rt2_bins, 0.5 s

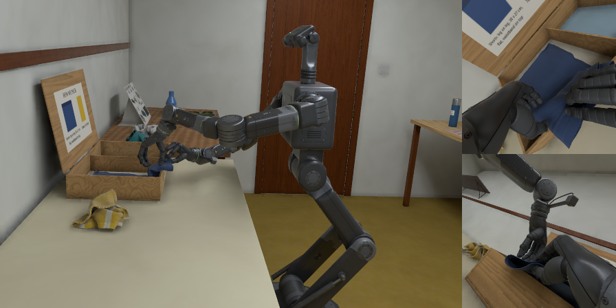R 569 7 942, 70 59 -41, 31 26 91, 0, tips 15 37 125, 21 52 126, 3 50 126, -12 47 122, -27 49 110. L 614 64 945, -11 3 -99, -96 24 11, 36, tips 15 -21 124, 21 -72 125, 4 -72 125, -13 -73 122, -28 -75 109. Base. Camera 448 1896 1447, -8 -97 -24, -100 7 5

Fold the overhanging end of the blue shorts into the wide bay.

0 128 128 128 128 128 128 255 128 128 128 128 128 128 128 128 128 128 128 128 128 128 128 111 142 161 111 74 119 95 128 133 128 128 123 128 128 124 128 128 123 128 128 123 128 128 128 128
